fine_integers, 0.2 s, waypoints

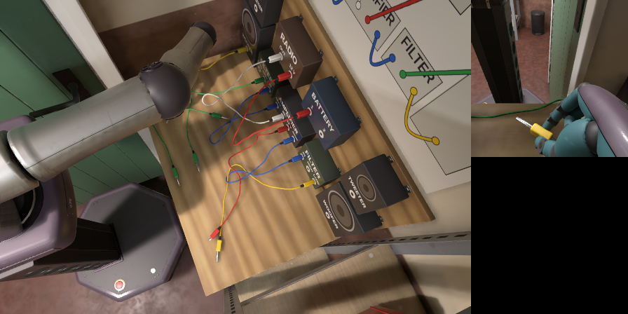R 411 231 53, -18 -51 -84, -94 34 0, 2, tips 17 34 124, 16 57 125, 7 44 63, -10 41 57, -21 40 52. Base. Camera 404 -233 892, 15 27 -95, 92 -38 4
41129,23076,5266,15127,-21580,4504,220,1747,3368,12405,1584,5748,12548,664,4428,6336,-1021,4112,5733,-2127,4016,5201,0,0,0

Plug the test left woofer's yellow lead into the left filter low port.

41093,23100,5349,15128,-21572,4498,0,1837,4332,12117,1703,4855,12221,660,4449,6327,-1043,4133,5693,-2125,4114,5103,23,12,1
